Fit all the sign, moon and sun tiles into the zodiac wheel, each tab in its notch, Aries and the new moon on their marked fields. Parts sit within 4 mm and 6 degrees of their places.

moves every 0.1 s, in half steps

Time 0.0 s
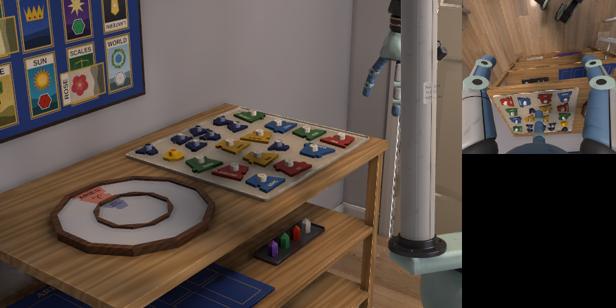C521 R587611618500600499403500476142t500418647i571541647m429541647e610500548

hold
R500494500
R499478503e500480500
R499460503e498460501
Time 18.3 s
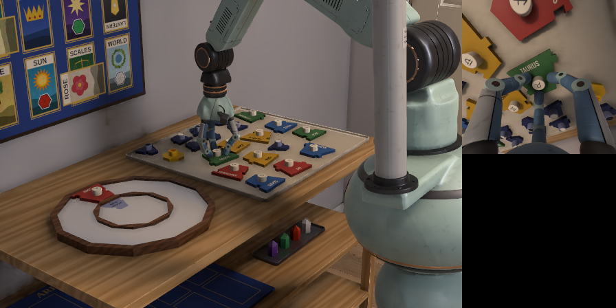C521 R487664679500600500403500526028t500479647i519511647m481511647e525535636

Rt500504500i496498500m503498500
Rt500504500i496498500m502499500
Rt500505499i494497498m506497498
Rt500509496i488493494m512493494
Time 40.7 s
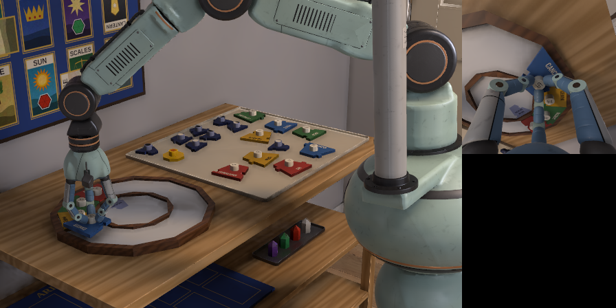C521 R424658577500600499405501531016t500483645i514508645m486508645e495544578

hold
hold
R500502500
R501506502500498500500
R501512502
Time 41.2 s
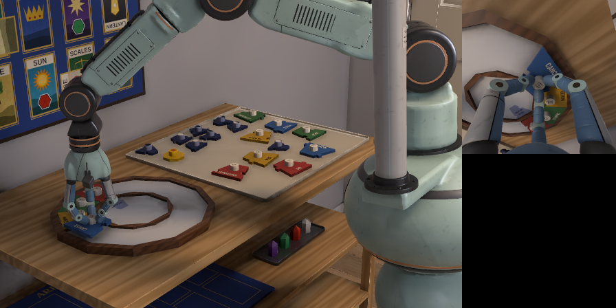C521 R425659578500600499405501531016t500483645i514508645m486508645e495545578

R500514500
R500512500
R500510500
hold
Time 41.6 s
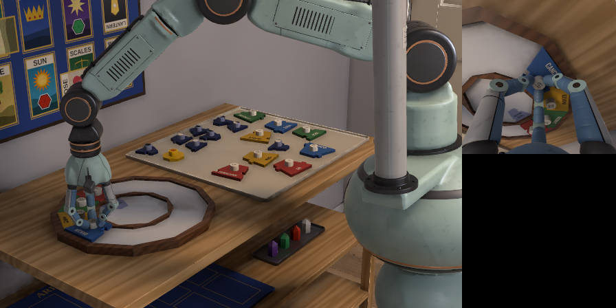C521 R425662578500600499405501530016t500483645i514508645m486508645e494546578

hold
hold
Rt500505498i493496497m507497497
Rt500501500i499500500m501500500
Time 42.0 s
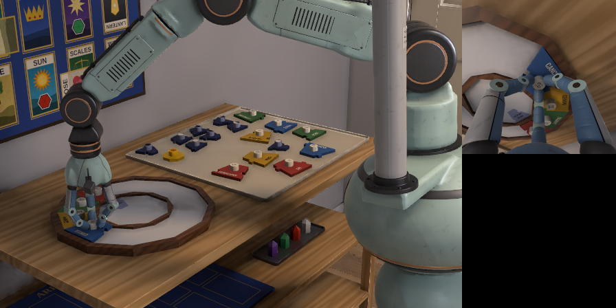C521 R425662578500600499405501530017t500483645i514509645m486508645e494546578

Rt500498500i502501500m498501500
Rt500496500i503502500m497502500
hold
Rm498501500
Rt500498500i502501500m497501500
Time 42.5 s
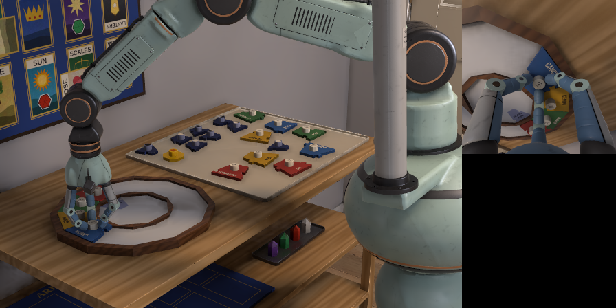C521 R425662578500600499405501530025t500479646i518511646m482510645e494546578

Rt500498501i502501501m497502501
R500498500t500498501i502501501
R500492500i502501501m498501501
R502482503t500499500
R505476508
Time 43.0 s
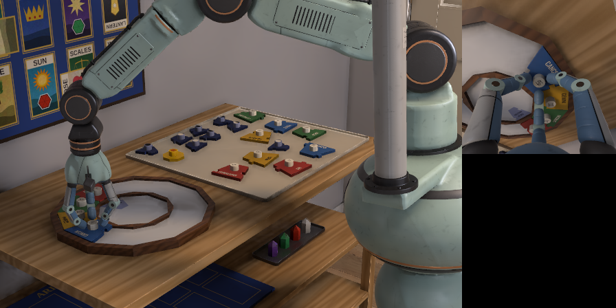C521 R425660578500600499405501530030t500477646i520512647m480511646e495545579

R516474525
R533474550
R551480574
R564490592
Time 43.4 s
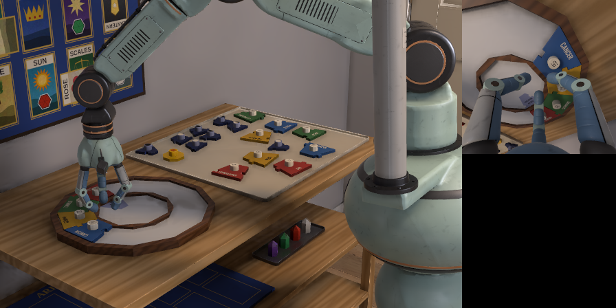C521 R432655588500600499405500530031t500476646i520512647m480511646e499536584

R570496600
R570498605
R570500605
R571502602
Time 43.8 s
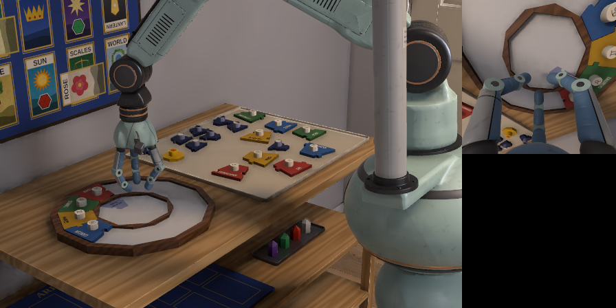C521 R447654611500600499405500530031t500476646i520512647m480511646e506528597

R571500602
R570500605502500499500
R569500603
R569500603
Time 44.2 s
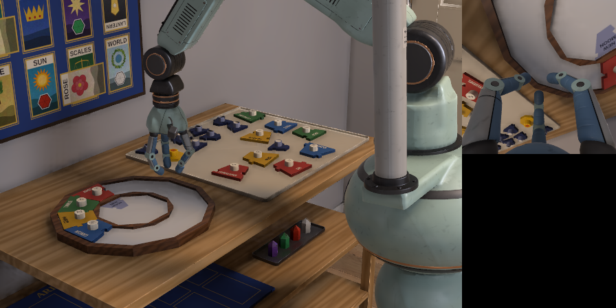C521 R462654634500600499405500530031t500476646i520512647m480511646e513525610

R572500604
R572500604
R569500603
R570500605
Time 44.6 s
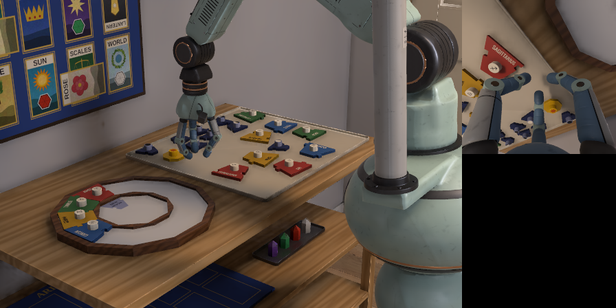C521 R477654657500600499405500530031t500476646i520512647m480511646e522524623

R572500604
R573500605
R569500603
R570500600
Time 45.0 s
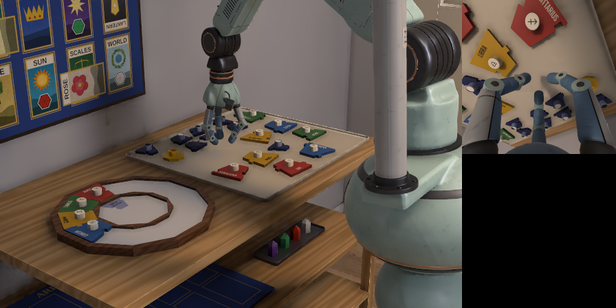C521 R493654680500600499405500530031t500476646i520512647m480511646e531527635

R571500602
R573500605
R570500605
R572500604
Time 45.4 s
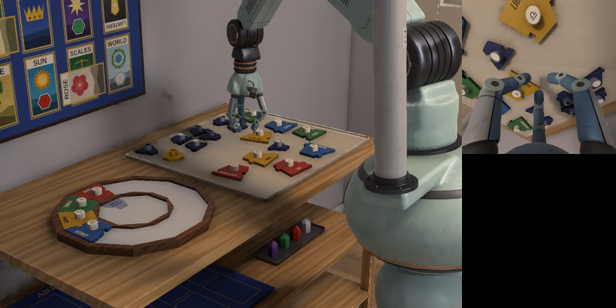C521 R508654702500600499405500530031t500476646i520512647m480511646e540534646

R572500604
R571500602502500499500
R566504598
R562512591
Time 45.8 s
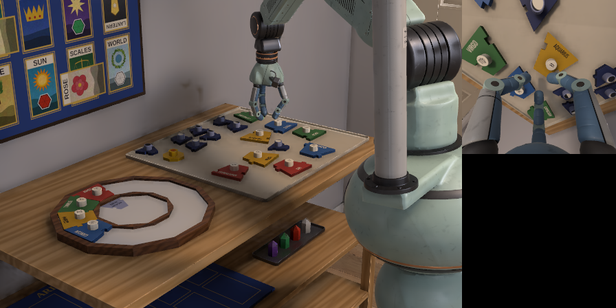C521 R523654725500600499405500530031t500476646i520512647m480511646e549546656

R549518571
R530520545
R514516522
R504512507
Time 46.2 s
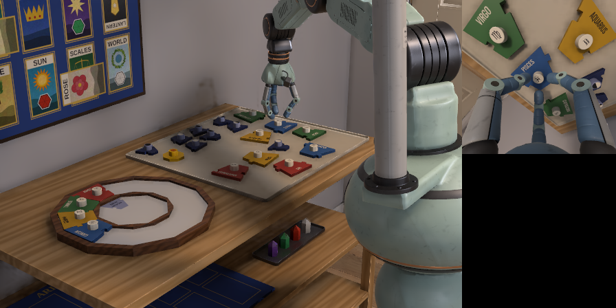C521 R531658736500600499405500530031t500476646i520512647m480511646e554558661

R500508500
hold
hold
hold
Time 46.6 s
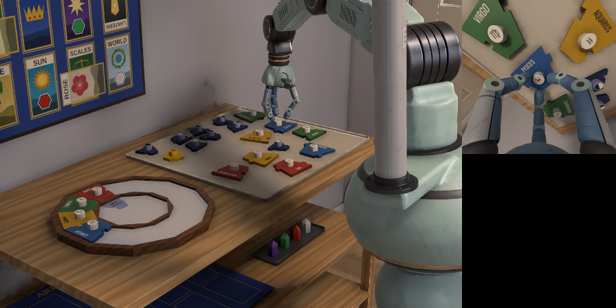C521 R531659736500600499405500530031t500476646i520512647m480511646e554559661

R498516501
R498530501
R500524500
hold
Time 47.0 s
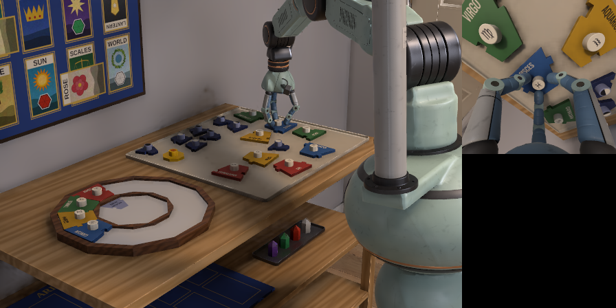C521 R531664736500600499405500530031t500476646i520512647m480511646e554562662

hold
hold
Rt500510500i496497500m509495500
hold
Rt500505500i495497500m504498500
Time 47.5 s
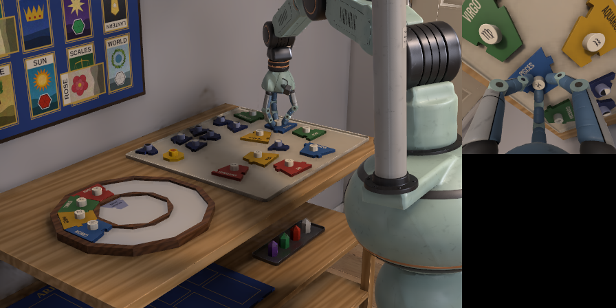C521 R531664736500600499405500530020t500483647i518510647m485509647e554562662

Rt500499500i495497500m499500500
Rt500504498i494497497m506497497
Rt500510496i491495495m512493494
R500494500t500511495i491495494m513493493
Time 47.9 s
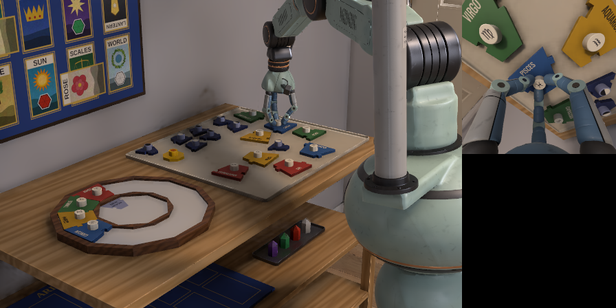C521 R531664736500600499405500530017t500484646i515509646m486508646e554562662

R500486500t500509496i490494495
R495474496500498500500i490494495
R486462485500490500500m511493494
R470458467500478500500
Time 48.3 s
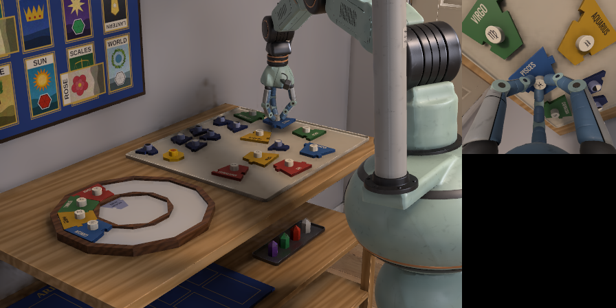C521 R529658735500600499404500527016t500485646i515509646m486508646e553557660

R449460445500462500500
R433470426500450500500
R422484417499444498500
R417494413499440498500
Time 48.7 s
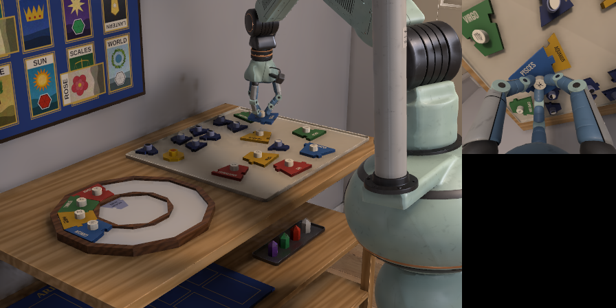C521 R516652720500600500400500493016t500485646i515509646m486508646e545542653

R416498411498438501500
R419500411498440501500
R420500413500440500500t500510495i489493494m512492493
R420500413500440500500t500509496i490494495m511492494
